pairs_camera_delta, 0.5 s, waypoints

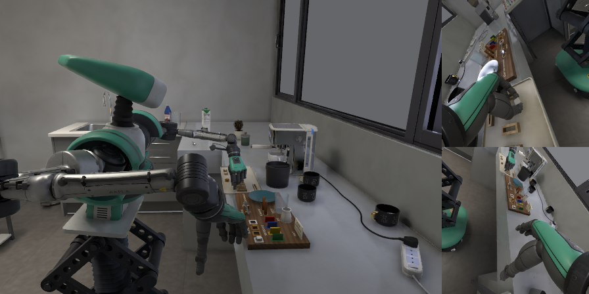R -12 213 584, -1 97 25, 45 -22 87, 96, tips 15 -12 123, 21 106 124, 4 106 125, -13 107 122, -28 104 102. L 62 183 1363, -1 97 25, -23 -25 94, 6, tips 14 -31 125, 15 -60 126, 6 -44 74, -10 -40 66, -21 -39 59. Base. Camera 1395, 1 -97 -25

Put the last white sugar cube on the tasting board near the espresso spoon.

R: position x=+0 y=+0 z=+0 thumb thumb_x=+0 thumb_y=+0 thumb_z=+0 index index_x=+0 index_y=+0 index_z=+0 ring ring_x=+0 ring_y=+0 ring_z=+0 | L: position x=+1 y=-23 z=-13 rotation rx=+0.0 ry=-1.0 rz=-0.2 grip=-6 thumb thumb_x=+1 thumb_y=-8 thumb_z=-3 index index_x=+1 index_y=+6 index_z=-2 middle middle_x=+0 middle_y=+0 middle_z=-5 ring ring_x=+0 ring_y=+0 ring_z=-5 little little_x=+1 little_y=+0 little_z=-3 | base forward=+0 left=+0 turn_left=+0.0
